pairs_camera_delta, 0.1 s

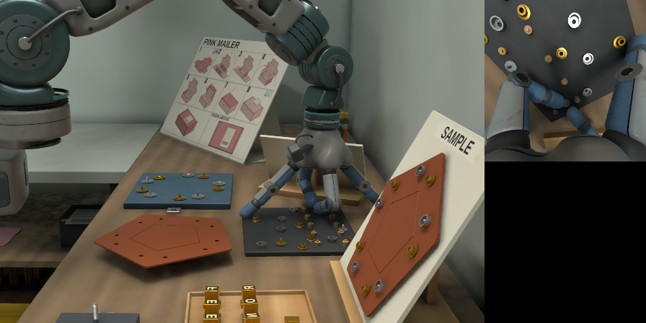R 128 97 1042, -3 97 25, -24 -25 94, 13, tips 0 -16 127, 125 0 137, 0 16 127, -125 0 137. Base. Camera 358, 0 -97 -26

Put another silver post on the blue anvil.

position x=-1 y=+5 z=+1 grip=+1 thumb thumb_x=+0 thumb_y=+0 thumb_z=+0 index index_x=-1 index_y=+0 index_z=+2 middle middle_x=+0 middle_y=+0 middle_z=+0 ring ring_x=+0 ring_y=+0 ring_z=+1 | base forward=+0 left=+0 turn_left=+0.0
